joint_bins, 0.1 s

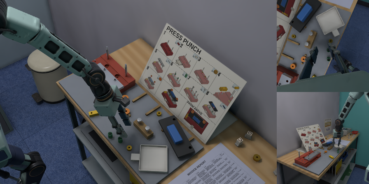R joints 12 26 -6 118 -20 19 -135, 502 -190 89, 25 -24 -94, -69 -72 0, 44. Torso joints 369. Base. Camera 210 -821 1117, 31 56 -76, 87 -49 0

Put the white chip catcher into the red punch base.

152 131 142 124 132 128 104 81 128 128 128 128
